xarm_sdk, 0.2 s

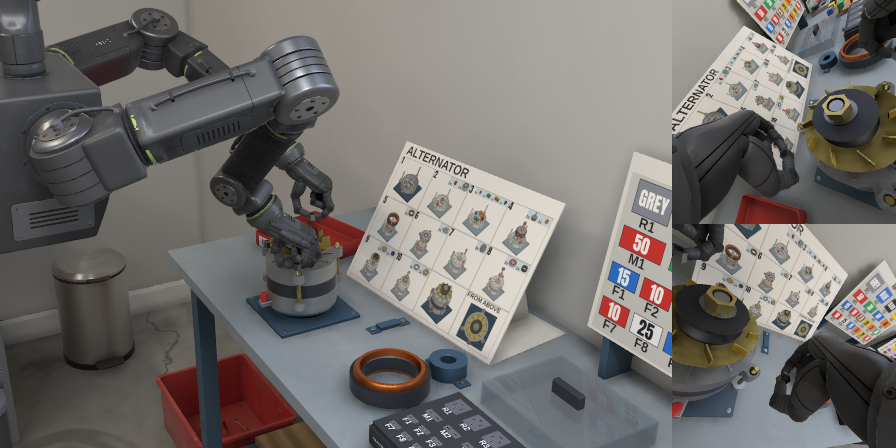R 444 -96 138, 2 2 -100, 91 -42 1, 4, tips 15 27 90, 15 49 92, 5 38 53, -8 35 48, -18 35 43. L 553 60 156, -3 0 -100, -75 67 2, 3, tips 15 -27 91, 16 -48 92, 5 -37 53, -9 -36 47, -18 -35 43. Base. Camera -136 -1307 795, 44 81 -39, 88 -48 0
right.set_servo_cartesian([444.0, -96.2, 137.8, 179.6, -1.6, 65.0])
right.set_gripper_position(38)
right.move_thumb(15.0, 27.2, 89.6)
right.move_index(15.2, 48.8, 91.9)
right.move_middle(5.5, 38.0, 52.6)
right.move_ring(-8.3, 34.8, 47.6)
right.move_little(-18.3, 34.8, 43.2)
left.set_servo_cartesian([552.6, 59.6, 155.6, 178.7, -1.0, -131.7])
left.set_gripper_position(35)
left.move_thumb(15.4, -26.8, 90.5)
left.move_index(15.7, -48.1, 92.1)
left.move_middle(5.2, -37.4, 53.3)
left.move_ring(-8.5, -35.8, 46.6)
left.move_little(-18.2, -35.0, 42.6)
base.move(0.0, 0.0, 0.0)

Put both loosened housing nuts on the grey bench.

right.set_servo_cartesian([436.1, -109.6, 85.4, 179.9, -0.1, 73.0])
right.set_gripper_position(0)
right.move_thumb(15.4, 32.8, 87.2)
right.move_index(17.0, 42.4, 87.9)
right.move_middle(5.5, 38.0, 52.5)
right.move_ring(-8.4, 34.9, 47.3)
right.move_little(-17.8, 34.1, 43.8)
left.set_servo_cartesian([526.7, 116.9, 132.1, 179.1, -0.9, -140.7])
left.set_gripper_position(0)
left.move_thumb(16.1, -33.7, 88.1)
left.move_index(17.3, -41.4, 88.7)
left.move_middle(5.2, -37.4, 53.2)
left.move_ring(-8.6, -36.0, 46.3)
left.move_little(-17.8, -35.0, 42.6)
base.move(0.0, 0.1, 0.0)
